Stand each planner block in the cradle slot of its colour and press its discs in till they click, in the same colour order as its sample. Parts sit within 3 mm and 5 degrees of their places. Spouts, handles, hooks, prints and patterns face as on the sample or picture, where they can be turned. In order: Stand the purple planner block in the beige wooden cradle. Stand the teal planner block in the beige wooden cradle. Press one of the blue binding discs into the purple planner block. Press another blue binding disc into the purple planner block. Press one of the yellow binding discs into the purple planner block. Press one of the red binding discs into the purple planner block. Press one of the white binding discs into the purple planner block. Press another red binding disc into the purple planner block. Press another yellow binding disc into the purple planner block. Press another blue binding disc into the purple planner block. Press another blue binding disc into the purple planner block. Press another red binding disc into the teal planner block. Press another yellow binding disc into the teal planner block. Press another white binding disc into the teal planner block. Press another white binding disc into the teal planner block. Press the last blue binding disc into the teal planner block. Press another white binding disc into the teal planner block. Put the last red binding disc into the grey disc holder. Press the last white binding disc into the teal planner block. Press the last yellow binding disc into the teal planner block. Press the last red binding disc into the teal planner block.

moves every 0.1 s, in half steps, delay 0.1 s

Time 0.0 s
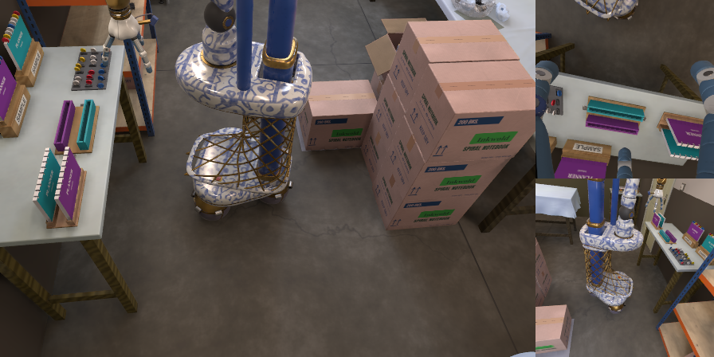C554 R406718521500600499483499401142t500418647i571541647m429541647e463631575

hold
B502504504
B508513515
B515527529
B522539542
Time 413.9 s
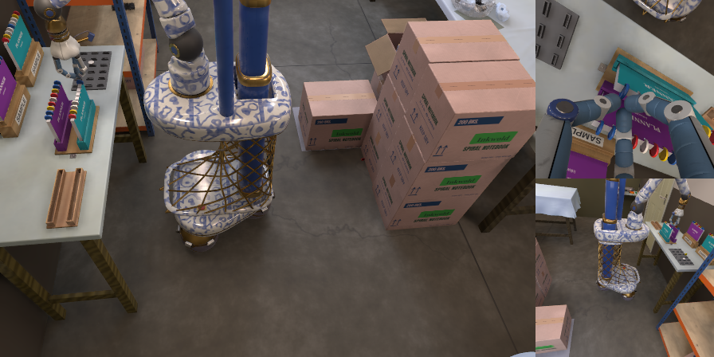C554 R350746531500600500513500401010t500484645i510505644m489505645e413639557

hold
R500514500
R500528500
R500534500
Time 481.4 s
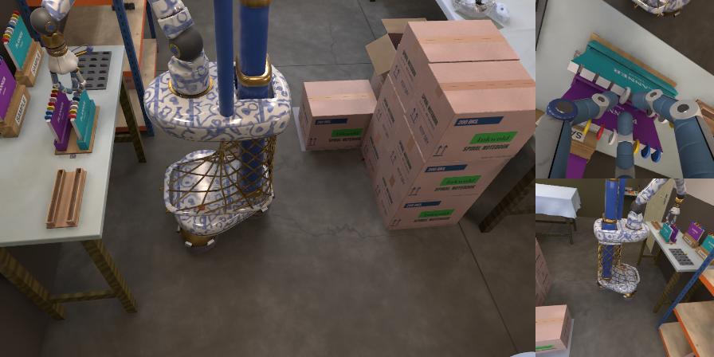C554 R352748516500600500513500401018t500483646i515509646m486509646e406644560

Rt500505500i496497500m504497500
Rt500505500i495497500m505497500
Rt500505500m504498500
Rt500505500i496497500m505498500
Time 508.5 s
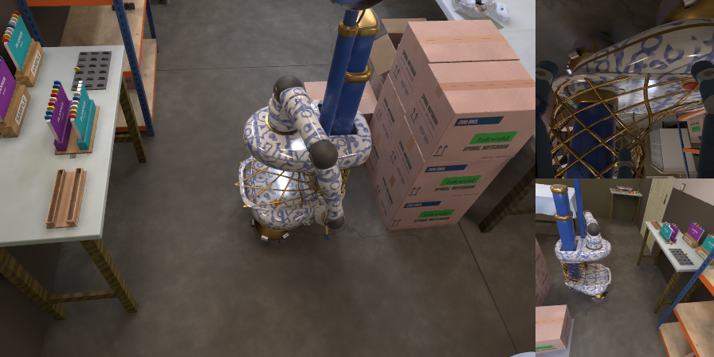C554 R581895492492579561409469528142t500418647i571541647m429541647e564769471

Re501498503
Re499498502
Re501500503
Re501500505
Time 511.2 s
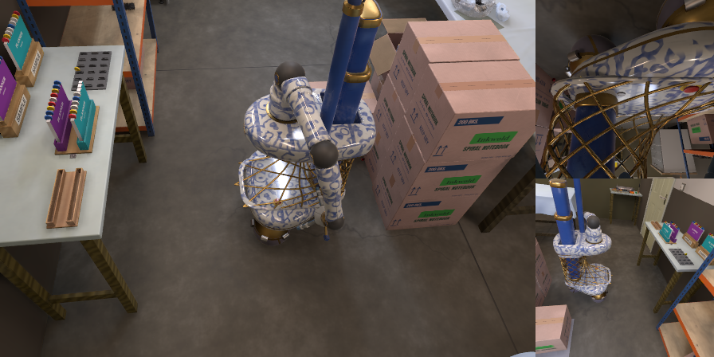C554 R581898492492579561409469528142t500391627i595555629m404555629e565772473

R499530502e498530499
hold
R500502500
hold
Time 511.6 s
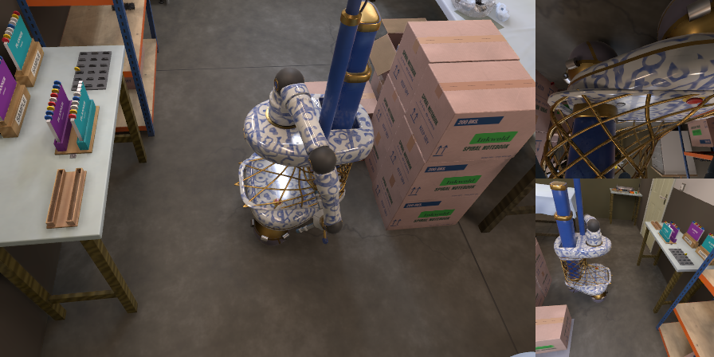C554 R581904492492579561409469528142t500391627i594555629m404555629e565778473

hold
R500500500
R508504498497498498500
R516510496494494494500
R524516495493490492500
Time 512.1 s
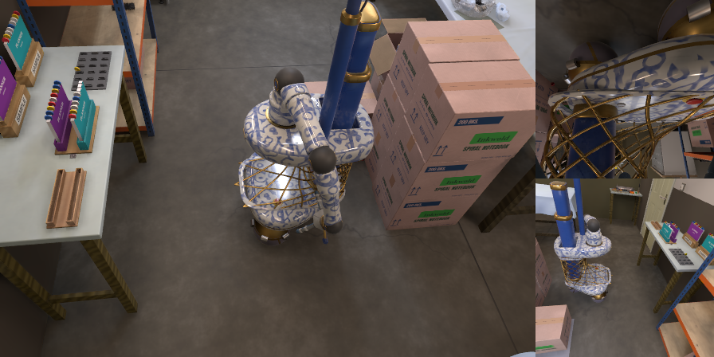C554 R582904492492580560409470528142t500391627i594555629m404555629e565778474

R526518494492488491500
R529518494490488490500
R527518493491490488500
R527518493491490488500e503512502
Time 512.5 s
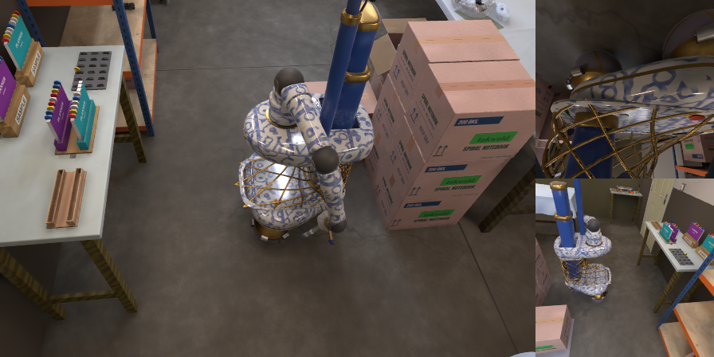C554 R587908491493583555405477522142t500391627i594555629m404555629e568780475

R527518493490488490500e497512501
R529518494490488490500
R527518493491490488500
R527518493491490488500e496516502
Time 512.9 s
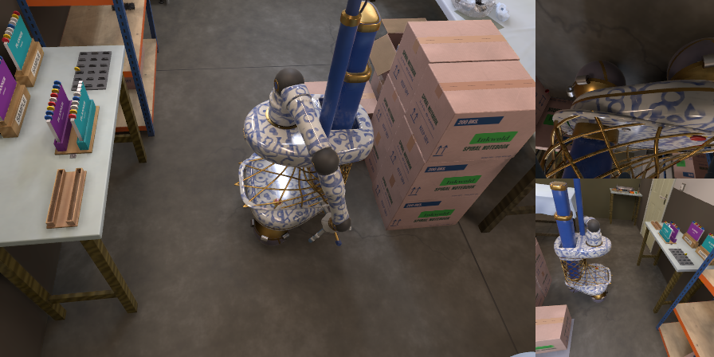C554 R593912489495587549402486515142t500391627i594555629m404555629e568783476

R527518493490490490500e498516503
R524518495490490490500e500512504
R520514498492490491500e501510503
R514514503493492492500e499510502
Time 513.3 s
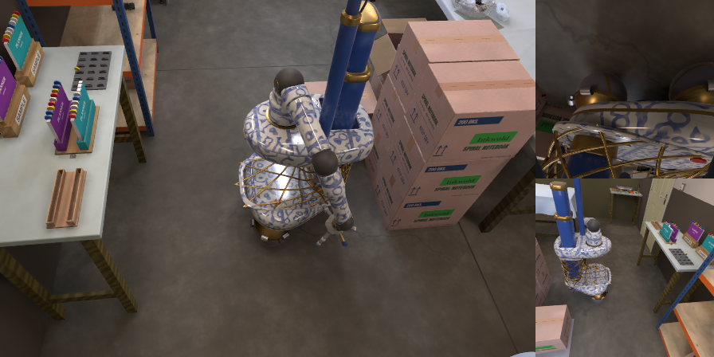C554 R599916487498590543400494508142t500391627i594555629m404555629e568786477

R508516509e496512502
R500514516e496512502
R495512520
R493512521
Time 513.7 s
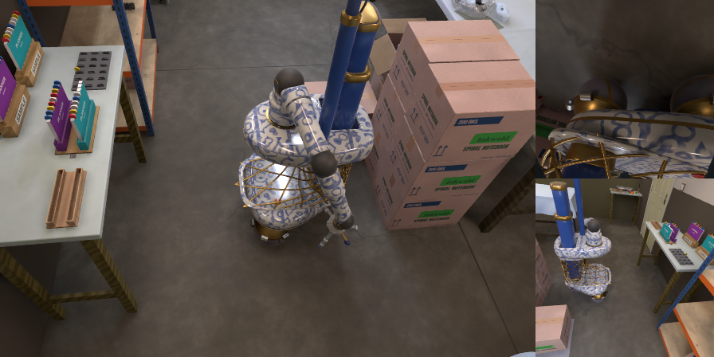C554 R601919489500592540400498505142t500391627i594555629m404555629e568788477

R494512519
R496506511e494506499
hold
hold
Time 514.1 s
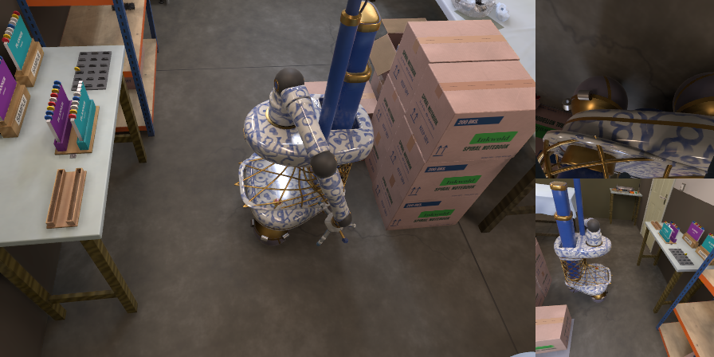C554 R600921493500592540400498505142t500391627i594555629m404555629e567789478

hold
hold
Re492504498
R500500500500498500500e483506497
